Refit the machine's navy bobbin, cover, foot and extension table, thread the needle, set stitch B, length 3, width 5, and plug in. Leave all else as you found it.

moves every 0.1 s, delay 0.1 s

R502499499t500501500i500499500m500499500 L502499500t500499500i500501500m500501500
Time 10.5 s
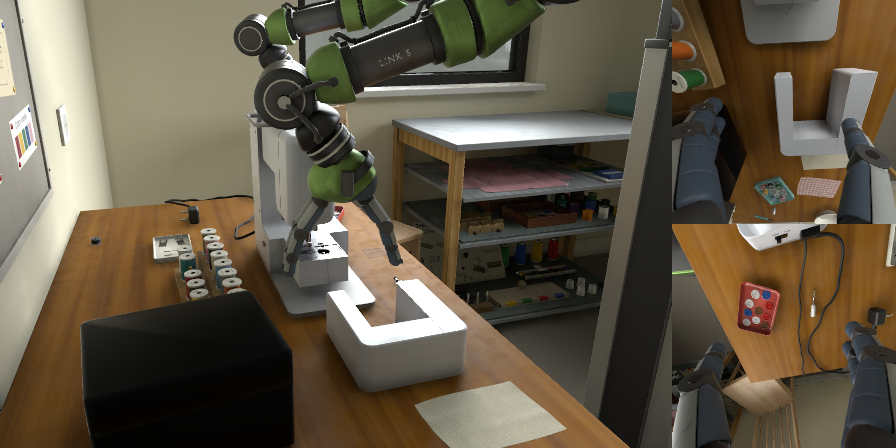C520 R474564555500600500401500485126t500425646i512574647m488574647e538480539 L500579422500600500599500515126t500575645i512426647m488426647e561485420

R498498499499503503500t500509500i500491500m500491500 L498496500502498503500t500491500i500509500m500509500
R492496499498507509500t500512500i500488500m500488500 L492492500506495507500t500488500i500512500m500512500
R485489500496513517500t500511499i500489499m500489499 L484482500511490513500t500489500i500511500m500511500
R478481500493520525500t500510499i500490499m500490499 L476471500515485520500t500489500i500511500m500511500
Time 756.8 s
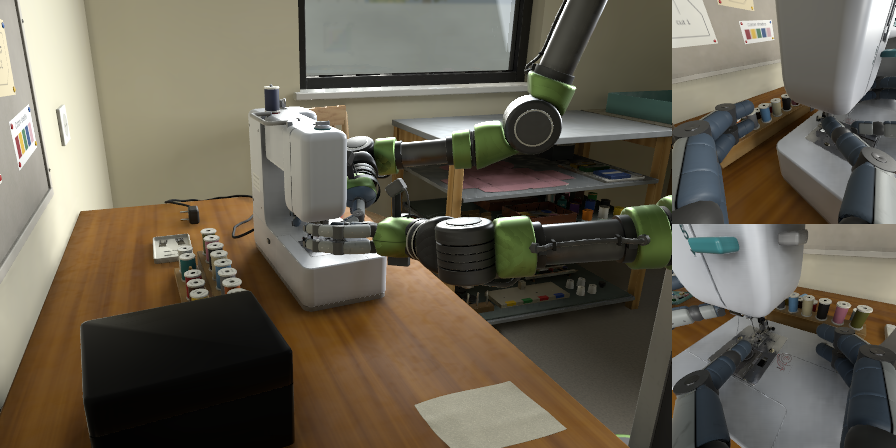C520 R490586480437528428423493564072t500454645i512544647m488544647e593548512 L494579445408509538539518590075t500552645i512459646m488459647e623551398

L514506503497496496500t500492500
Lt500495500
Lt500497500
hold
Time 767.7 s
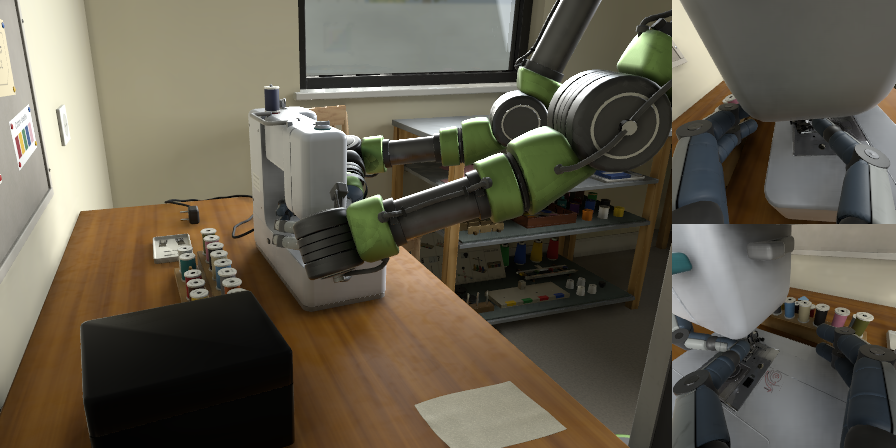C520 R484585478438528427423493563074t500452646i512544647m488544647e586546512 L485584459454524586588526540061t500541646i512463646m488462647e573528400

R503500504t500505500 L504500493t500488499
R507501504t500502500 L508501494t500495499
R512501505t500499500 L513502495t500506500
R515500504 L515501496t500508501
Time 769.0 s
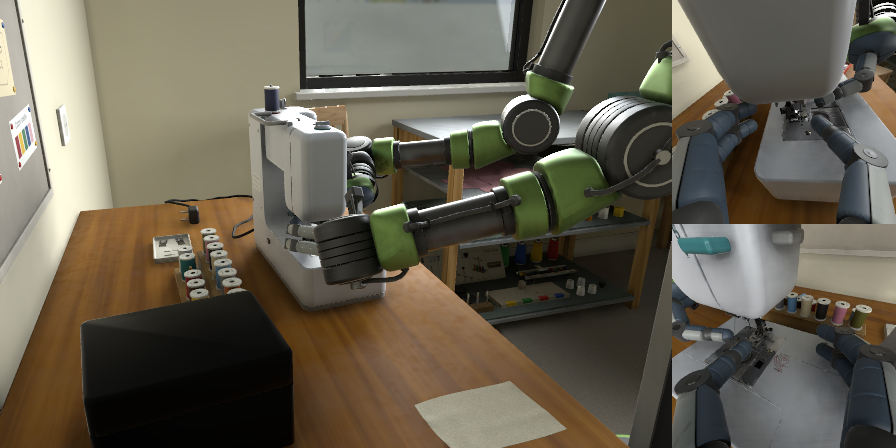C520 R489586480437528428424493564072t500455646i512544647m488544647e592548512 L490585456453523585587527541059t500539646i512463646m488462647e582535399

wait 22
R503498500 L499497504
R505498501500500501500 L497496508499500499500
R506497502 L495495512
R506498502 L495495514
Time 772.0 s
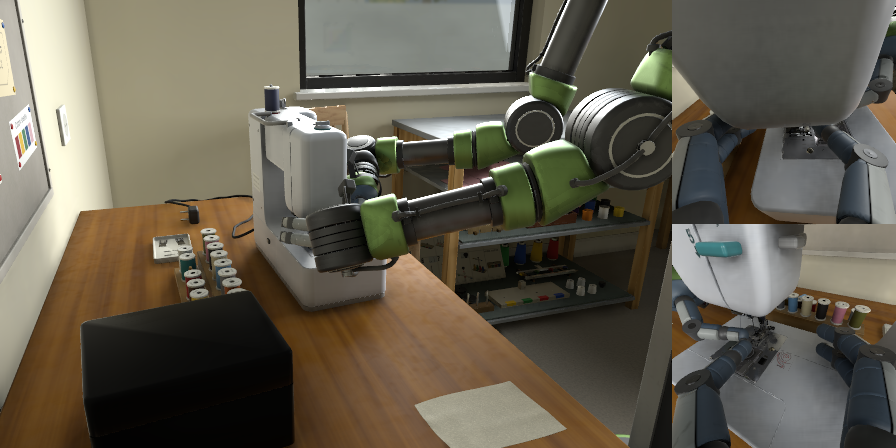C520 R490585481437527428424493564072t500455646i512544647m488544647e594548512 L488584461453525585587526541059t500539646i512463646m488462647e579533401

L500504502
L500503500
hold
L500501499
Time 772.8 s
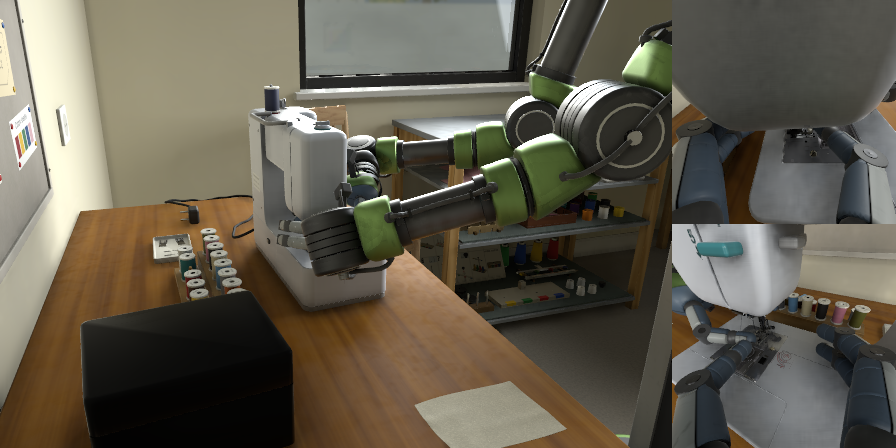C520 R490585481437527428424493564072t500455646i512544647m488544647e594548512 L487586462453525585587526541059t500539646i512463646m488462647e576531402

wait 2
R501499499 L501499499501501501500
R501499499500500499500 L500499499
L500498499
L499497499t500499499
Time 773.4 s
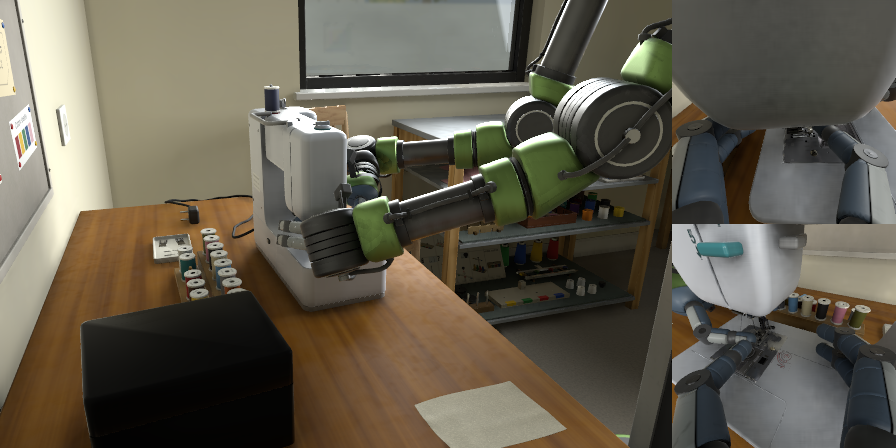C520 R491585481437527428424493564072t500455646i512544647m488544647e594548512 L487586462453524585588527540060t500539646i512463646m488462647e575530402

hold
hold
hold
hold
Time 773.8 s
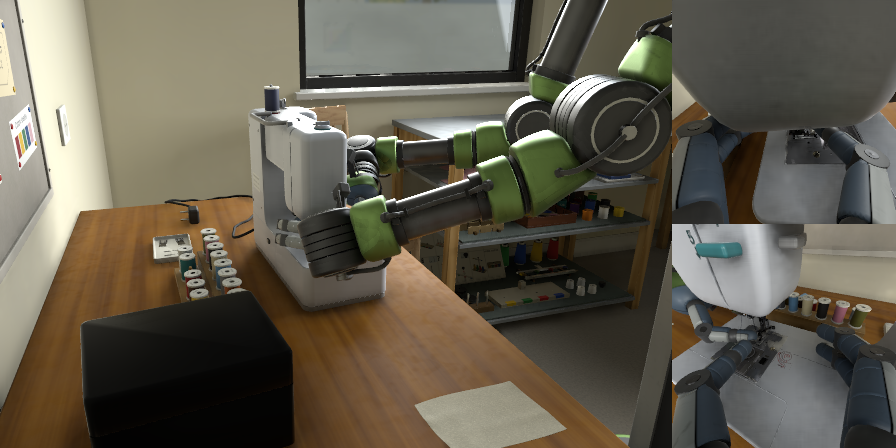C520 R491585480437528428424494564072t500455646i512544647m488544647e594548512 L486585462454524585588527540059t500538645i512463646m488462647e574529401

L501498499499499500500
R501499500500501501500 L500498498t500500501
L499498498
hold
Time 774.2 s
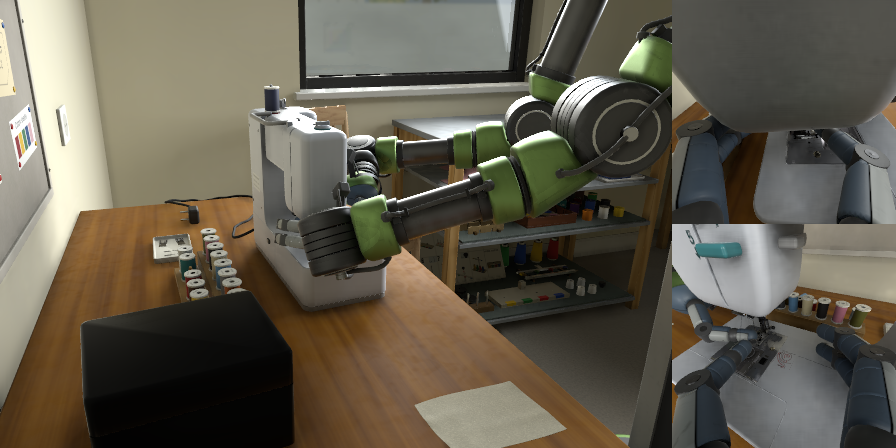C520 R490585481437528428424493564072t500455646i512544647m488544647e594548512 L486585462453524585587527541059t500539645i512463646m488462647e575530401

L499498499
hold
hold
hold
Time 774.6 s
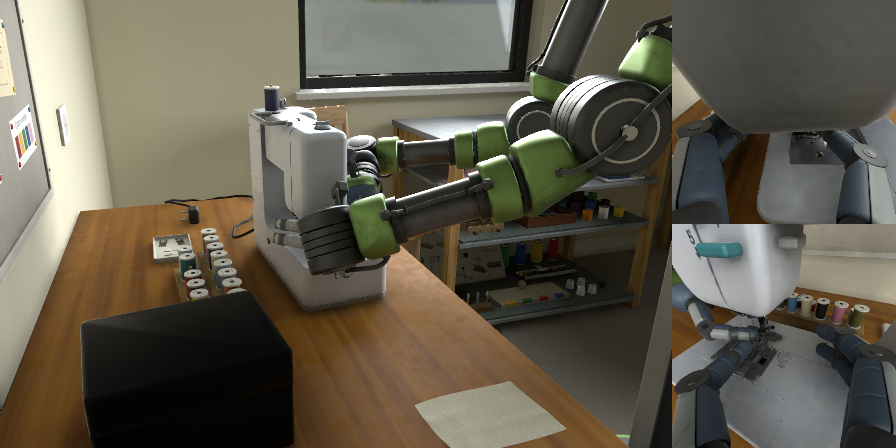C520 R490585481436527428424493565072t500455646i512544647m488544647e594548512 L485585462453524585587527541059t500539646i512463646m488462647e574529401

hold
R501499499500499500500 L501498499
L501497499
L502496499
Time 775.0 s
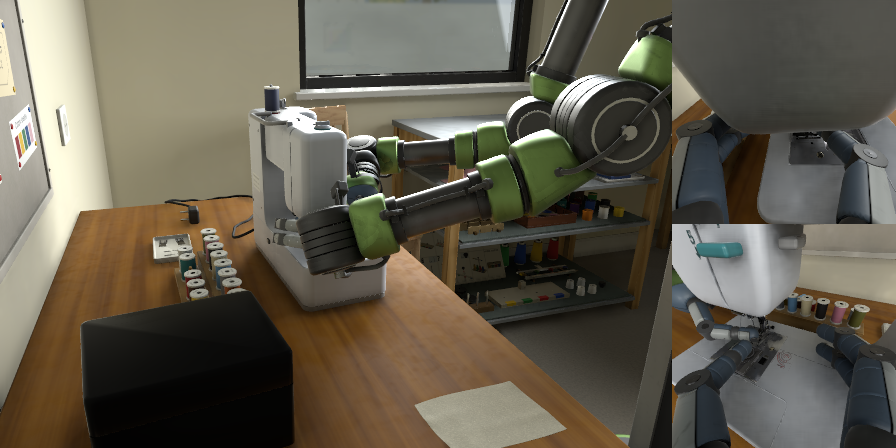C520 R491585481436527428424493565072t500455646i512544647m488544647e594548512 L485585462453524585587527541059t500539646i512463646m488462647e574529401

L503495499t500500499
L507495498
L511496496
L516498493
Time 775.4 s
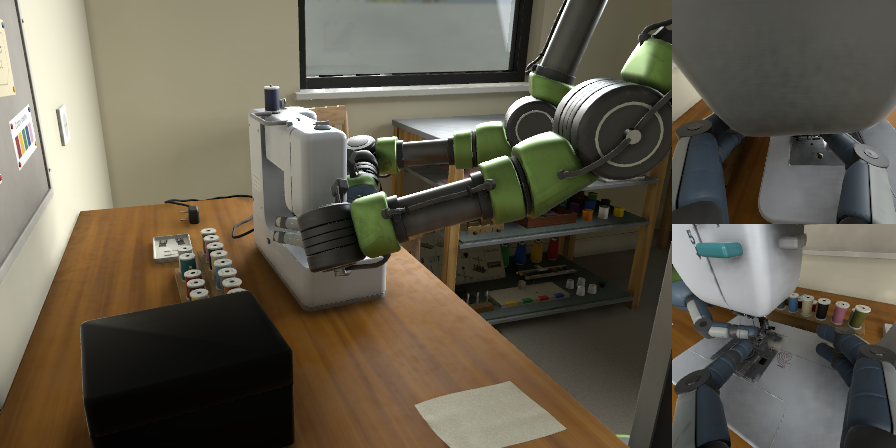C520 R490585480437527428424493564072t500455646i512544647m488544647e594548512 L485584462453524585587527541059t500539645i512463646m488462647e576531401

L518498489
L519499486t500500501
L518499486
L514499490
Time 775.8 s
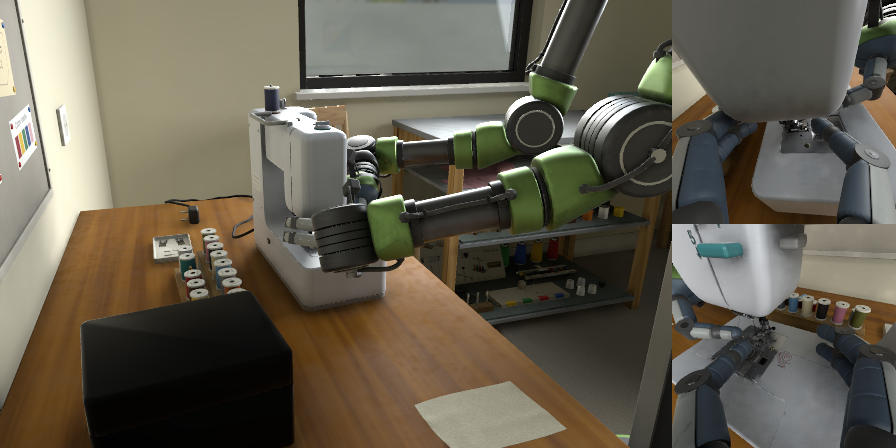C520 R491585480437527427424493564072t500455646i512544647m488544647e594548512 L490584459453525585587527541059t500539645i512463646m488462647e583536400

hold
hold
hold
hold
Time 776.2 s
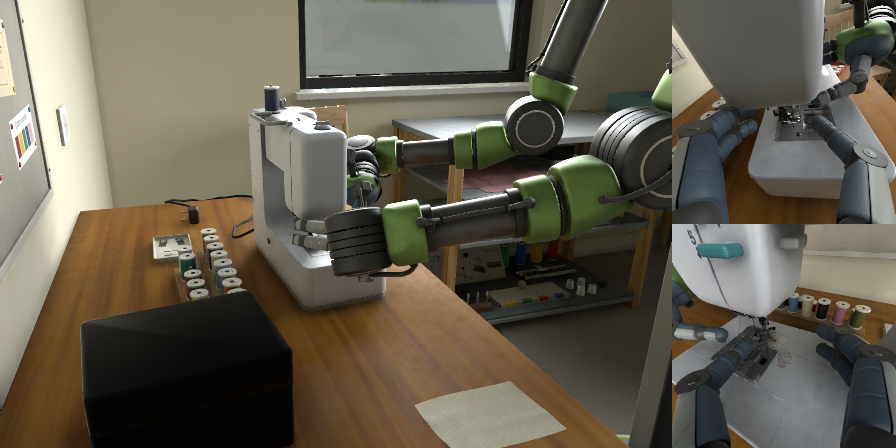C520 R491585480437527428424493564072t500455646i512544647m488544647e594548512 L493584456453525585587527541059t500539646i512463646m488462647e587538399

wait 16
L501499499
hold
hold
hold
hold
hold
hold
L502503499502497497500
L503506498504493495500
L506507497504488495500t500494499i500504500m500504500
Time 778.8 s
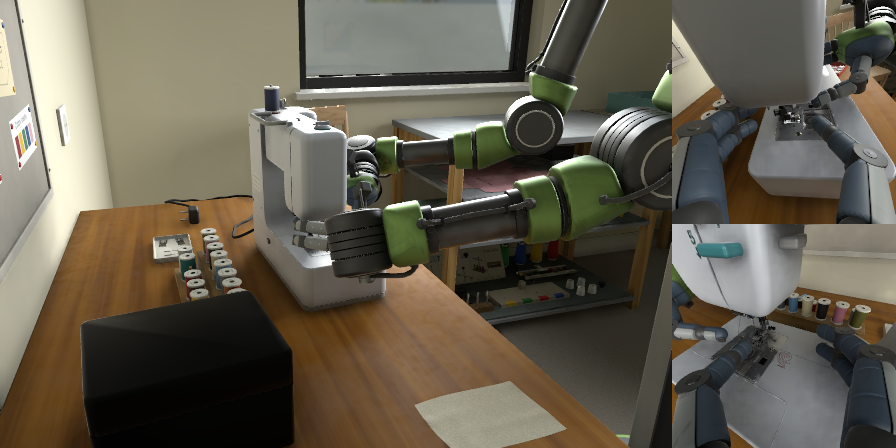C520 R490585480437527428424493564072t500455646i512544647m488544647e594548512 L493584456452524584587525542059t500539646i512463646m488462647e587538399

L508504497504484497500t500496500i500503500m500503500
L510502497503481499500t500495499i500504500m500504500
L510500498503479500500t500487497i500511498m500511498
L510500499503478500500t500498500i500501500m500501500
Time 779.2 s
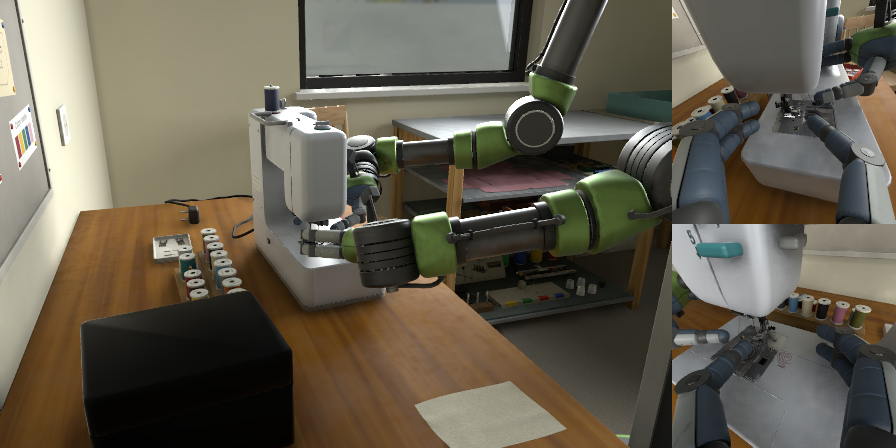C520 R490585480437527428424493564072t500455646i512544647m488544647e594548512 L495586455440523576580521557050t500534645i512466646m488466647e596543399

L509500500504478500500t500492499i500507499m500507499
L509500500504478499500t500501502i500501501m500502501
L509500500504479500500t500494499i500505499m500505499
L507499500502485500500t500502501i500500501m500500501
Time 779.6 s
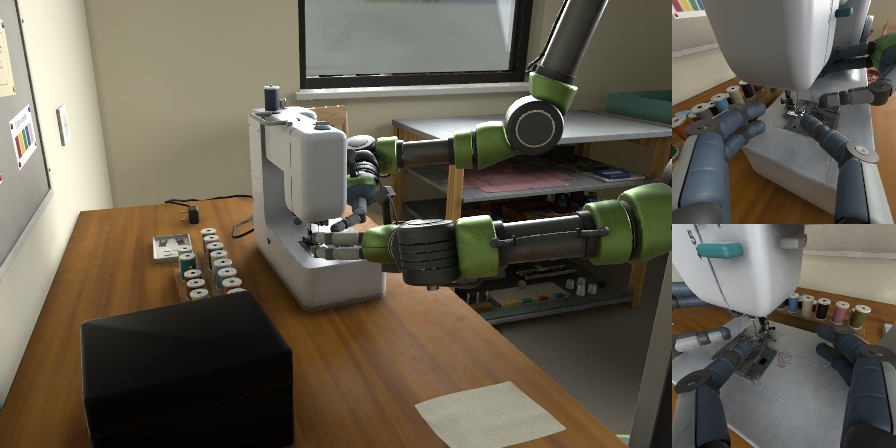C520 R491585480437527428424493564072t500455646i512544647m488544647e594548512 L497586455423522561564518575038t500527645i512472646m488473646e610548399

L505499500
hold
hold
hold
